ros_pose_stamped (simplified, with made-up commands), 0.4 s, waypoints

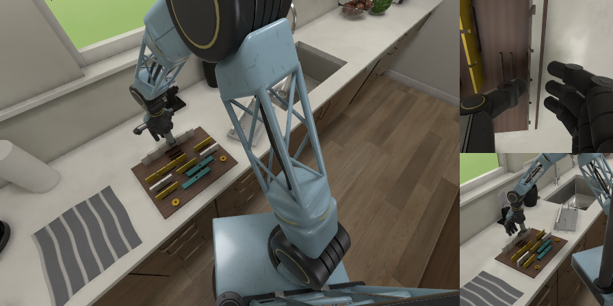R 566 425 1009, 11 9 -99, 81 57 14, 26, tips 0 -26 176, 30 24 178, 0 24 178, -30 24 178. Camera 10 196 1678, 55 -6 -83, -11 -99 0
pose: {position: {x: 0.5660, y: 0.4250, z: 1.0087}, orientation: {x: 0.457, y: 0.887, z: 0.064, w: 0.031}}
gripper: {position: 0.0263}
thumb: {thumb_x: 0.0000, thumb_y: -0.0260, thumb_z: 0.1760}
index: {index_x: 0.0303, index_y: 0.0240, index_z: 0.1778}
middle: {middle_x: 0.0000, middle_y: 0.0235, middle_z: 0.1778}
ring: {ring_x: -0.0303, ring_y: 0.0240, ring_z: 0.1780}

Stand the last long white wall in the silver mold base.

pose: {position: {x: 0.5673, y: 0.4250, z: 0.9714}, orientation: {x: 0.456, y: 0.886, z: 0.069, w: 0.033}}
gripper: {position: 0.0260}
thumb: {thumb_x: 0.0000, thumb_y: -0.0262, thumb_z: 0.1759}
index: {index_x: 0.0303, index_y: 0.0241, index_z: 0.1778}
middle: {middle_x: 0.0000, middle_y: 0.0229, middle_z: 0.1777}
ring: {ring_x: -0.0303, ring_y: 0.0241, ring_z: 0.1779}
